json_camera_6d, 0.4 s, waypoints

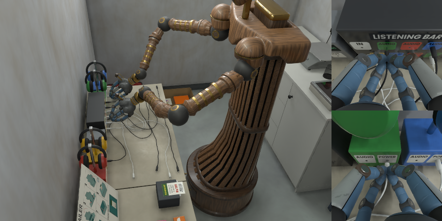R -405 -115 2239, -80 53 28, 30 -4 95, 4, tips 0 -10 177, 10 1 177, 1 13 178, -13 -2 178. L -348 44 1948, -78 55 30, -54 -83 13, 6, tips 0 13 179, 13 0 179, 1 -13 179, -13 1 179. Base. Camera 1381, 1 -77 -63
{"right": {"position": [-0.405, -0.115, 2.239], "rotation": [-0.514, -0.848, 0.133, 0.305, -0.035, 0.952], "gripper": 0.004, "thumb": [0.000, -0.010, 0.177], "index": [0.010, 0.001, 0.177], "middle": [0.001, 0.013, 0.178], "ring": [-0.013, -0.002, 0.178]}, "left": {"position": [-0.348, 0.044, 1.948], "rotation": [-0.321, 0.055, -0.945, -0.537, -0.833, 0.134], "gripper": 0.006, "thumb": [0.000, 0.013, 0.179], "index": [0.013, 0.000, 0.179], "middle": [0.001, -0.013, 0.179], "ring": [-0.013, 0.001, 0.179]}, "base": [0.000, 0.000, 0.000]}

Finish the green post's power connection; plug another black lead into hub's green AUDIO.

{"right": {"position": [-0.409, -0.116, 2.238], "rotation": [-0.513, -0.848, 0.132, 0.304, -0.035, 0.952], "gripper": 0.000, "thumb": [0.000, -0.002, 0.173], "index": [-0.003, 0.000, 0.170], "middle": [0.000, 0.000, 0.170], "ring": [0.002, 0.000, 0.170]}, "left": {"position": [-0.351, 0.044, 1.948], "rotation": [-0.321, 0.056, -0.945, -0.537, -0.833, 0.133], "gripper": 0.000, "thumb": [0.000, 0.011, 0.179], "index": [0.011, 0.000, 0.179], "middle": [-0.014, 0.010, 0.163], "ring": [0.009, -0.014, 0.165]}, "base": [0.000, 0.000, 0.000]}
